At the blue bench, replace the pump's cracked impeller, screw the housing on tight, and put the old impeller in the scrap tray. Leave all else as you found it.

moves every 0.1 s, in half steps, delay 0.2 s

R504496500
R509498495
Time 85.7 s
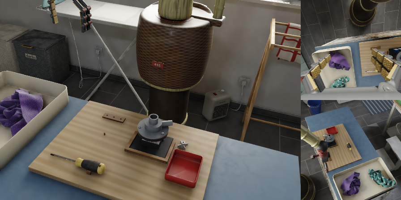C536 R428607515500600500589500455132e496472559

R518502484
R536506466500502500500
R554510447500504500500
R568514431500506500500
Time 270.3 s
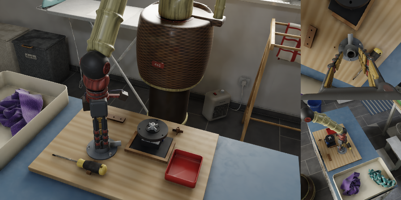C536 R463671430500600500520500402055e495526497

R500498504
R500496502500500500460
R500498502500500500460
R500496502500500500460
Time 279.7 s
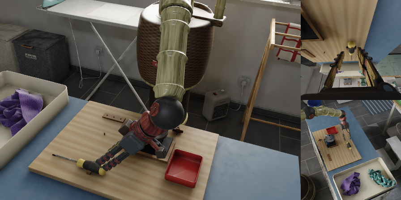C536 R473663402444580522464500407046e523554477

hold
R498498504
R493504505
R487514509
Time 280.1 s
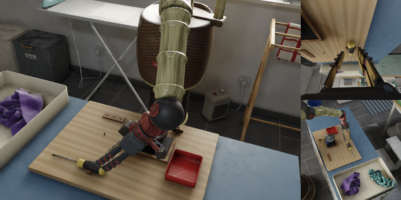C536 R473663401444580522464500407046e523555478

R477524510
R471532511498502500500
R471534511
R474532513
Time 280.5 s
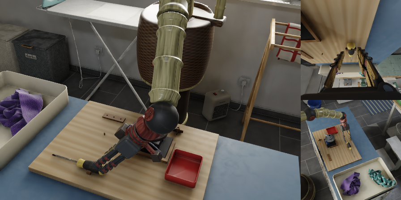C536 R468670403444580522463500407046e521559477

R479524512
R483520510
R489512509
R493506507
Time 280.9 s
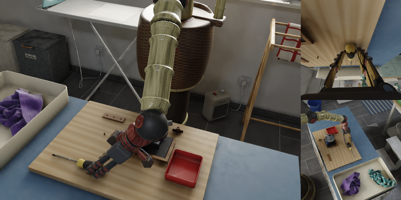C536 R464675404444580522463500407046e518564478

hold
hold
R497498506500500500460
R498498504500500500460
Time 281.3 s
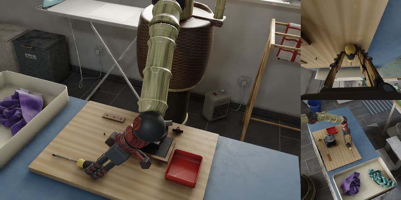C536 R463677404444580522463500407046e517564478

R497498506500500500460
hold
R499498506500500500460
R500498504500500500465
hold
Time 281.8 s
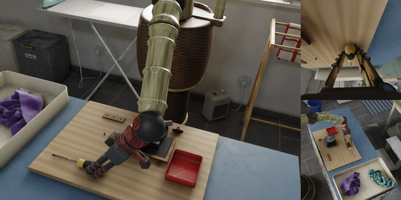C536 R463677405444580522463500407034e517564478

hold
R500494504
R500488504
R500478504
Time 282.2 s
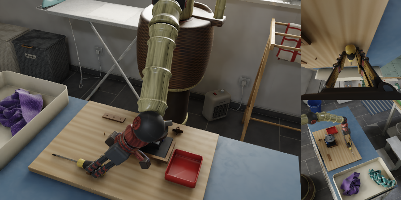C536 R463677405444580522463500407032e517564478

R500466504
R500462504
R500466504
R500474502
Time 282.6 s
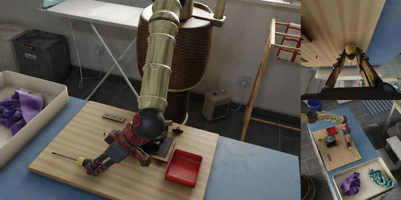C536 R463673405444580522463500407032e517559478

R500486504
R500492504
hold
hold
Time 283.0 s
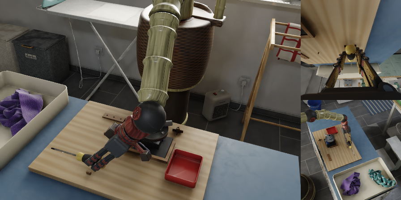C536 R463669405444580522463500407032e517557478

hold
hold
hold
R500494504
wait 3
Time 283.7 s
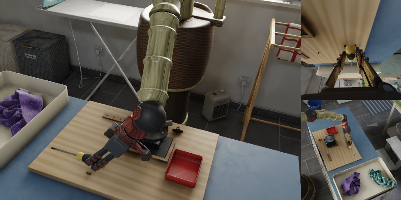C536 R463669405444580522463500407032e518557479

R509480509495500491500
R519460512488502481500
R528430517477504465500
R535418530472504455500
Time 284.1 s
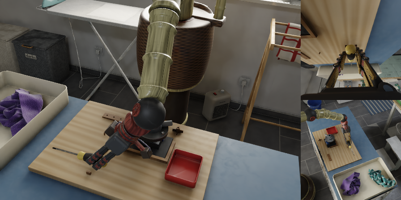C536 R465665405449584518463498407032e517549481

R533408536469506447500
R524410545468508440500
R513414546468508438500
R507424553468506438500
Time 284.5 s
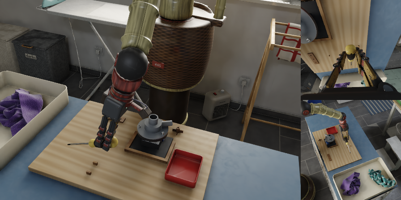C536 R473646414490599495457491410032e509518497

R496434556468506436500
R490444559468506436500
R486456561468506436500
R483472563470504437500
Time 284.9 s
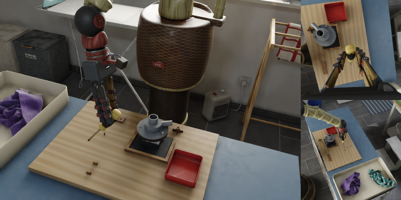C536 R473634424528593474450491414032e495505514

R481492562470504439500
R478512560472504441500
R479528548477502451500
R485536531485500466500
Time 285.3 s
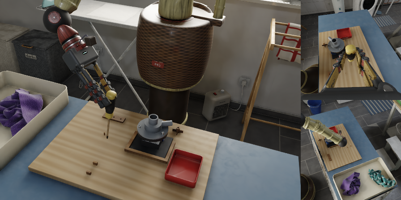C536 R468633438565561454444498417032e477514522

R496536518492500483500
R505532509
R508522503
R506516503
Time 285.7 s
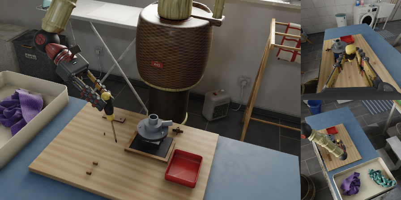C536 R466640441572550451444500417032e469526522

R502510502
hold
R502508498506500505500
R504508500507500511500
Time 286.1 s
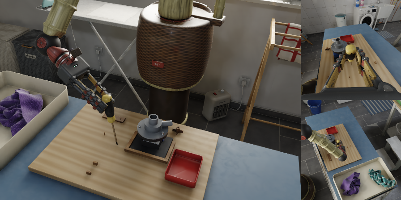C536 R466641442572549451444499417032e468528522

R506506499512502519500
R506504501515502526500
R510504499519500532500
R508504499521500534500
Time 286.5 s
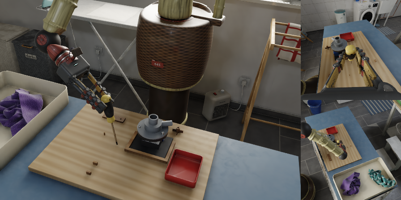C536 R466641441567559455444501417033e471523521

R510504499520500536500
R510506499520500536500
R508506499520502536500
R508506499520502536500
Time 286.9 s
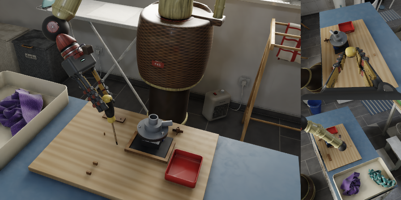C536 R468640441552579467444501417032e481512520

R508504501521500534500
R508506501520500536500
R506506499521500534500
R508506501519500532500
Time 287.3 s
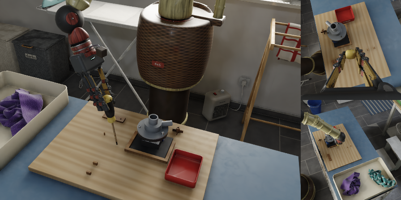C536 R468640440531593480444501417032e490505518

R508506505513500526500
R508508505510500519500
R501506506
hold
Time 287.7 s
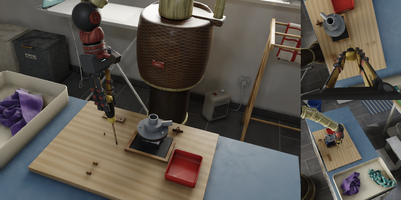C536 R470639439515598489444500417031e497502515

hold
hold
R499492506
R502474504502496504500
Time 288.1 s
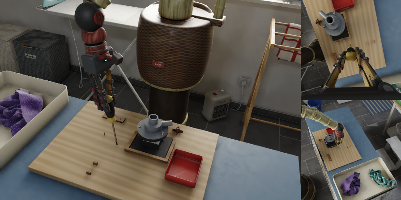C536 R469639439514599490444500417031e497502515

R510456503497472506500
R516448506493444507500
R521452508491420509500
R527456509491404511500
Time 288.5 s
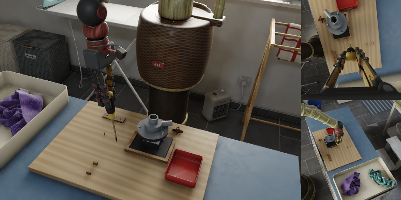C536 R471631440511599491470495405031e501497518

R525460507491396511500
R525460507491394511500
R525462509493394511500
R525460511493394511500
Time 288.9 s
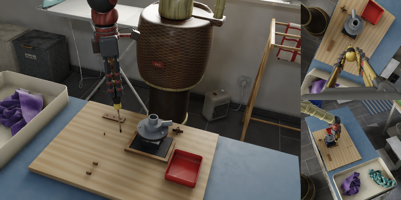C536 R477624440509599492537489408031e506491522

R523458510493394509500
R523458508495394510500
R521460510495394510500
R523462510495394510500
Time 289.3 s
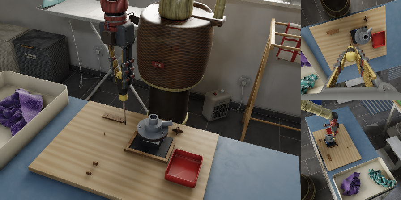C536 R483615442506600494596492472031e511487526

R521462510495394510500
R523462508497394510500
R527468513497394510500
R527476513497394508500
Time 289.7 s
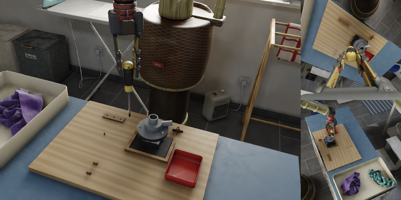C536 R488608444503600495587500549031e515482531

R535486512499394508500
R537494514499394508500
R541504514499392508500
R539506510501394506500
